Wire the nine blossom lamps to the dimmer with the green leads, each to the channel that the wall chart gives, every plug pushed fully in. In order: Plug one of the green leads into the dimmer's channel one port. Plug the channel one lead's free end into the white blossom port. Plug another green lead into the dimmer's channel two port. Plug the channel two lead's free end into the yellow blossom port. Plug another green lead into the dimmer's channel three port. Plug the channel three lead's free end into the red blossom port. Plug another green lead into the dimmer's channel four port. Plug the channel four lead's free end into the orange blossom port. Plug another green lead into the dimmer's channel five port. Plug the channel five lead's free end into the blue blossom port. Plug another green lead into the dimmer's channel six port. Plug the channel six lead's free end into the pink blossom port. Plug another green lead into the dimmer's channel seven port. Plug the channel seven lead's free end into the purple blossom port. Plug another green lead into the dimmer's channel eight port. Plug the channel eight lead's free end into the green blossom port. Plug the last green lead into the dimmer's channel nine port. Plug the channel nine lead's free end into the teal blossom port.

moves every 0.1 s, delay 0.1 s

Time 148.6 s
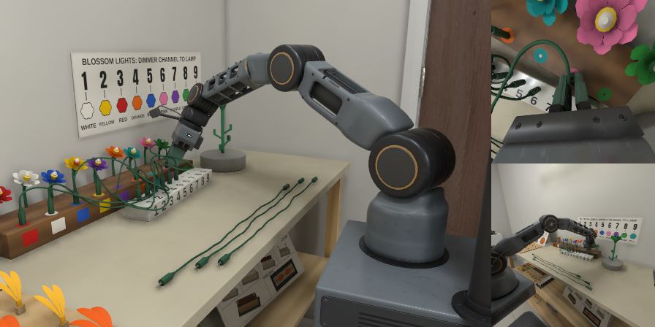C514 R451574541453588489477500597010e528508486

R500500500500500499510
hold
hold
hold
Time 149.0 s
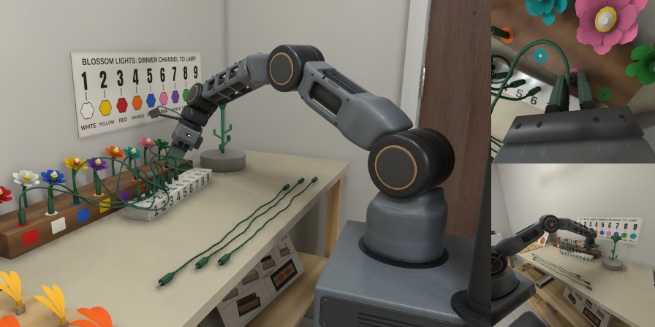C514 R451574541454588489477500597020e528508486

hold
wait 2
R504494500500500499500
R508487501501498497500
R515478501503494490500
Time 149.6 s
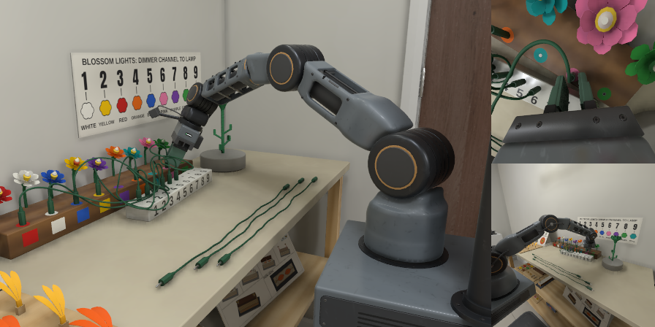C514 R452572541455589489477500597020e529506485

R521474500505489482500
R526477497509485475500
R531484495513482470500
R534491492515481469500
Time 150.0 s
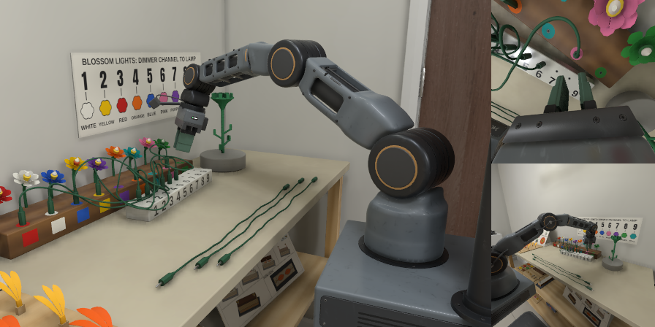C514 R462563541484599494460499592020e527504482

R536497489517482470500
R541501486519482472500
R544505484519482474500
R548508483520483476500
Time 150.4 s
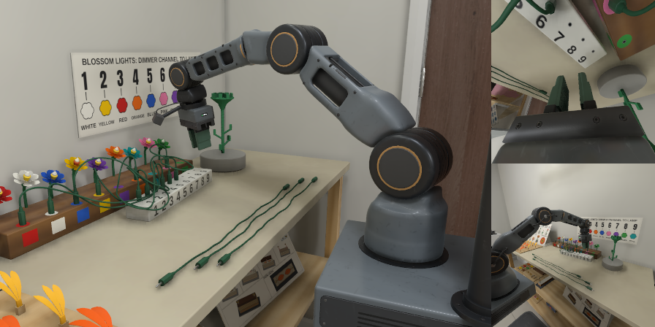C514 R478562536523595520437499578020e529493471

R549510482521483478500
R551512480521484481500
R552513479520486483500
R553514478520487485500
